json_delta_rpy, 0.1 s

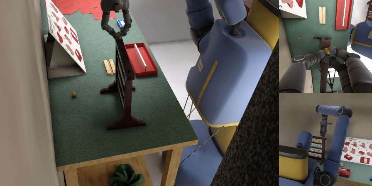R 608 7 334, -10 0 -99, -99 2 10, 0, tips 0 -12 175, 15 18 178, -15 0 174. Base. Camera 830 1099 1010, -22 -71 -67, -97 24 6

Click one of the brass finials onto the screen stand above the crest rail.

{"arm": {"position": {"x": -0.1, "y": 0.2, "z": -0.8}}}
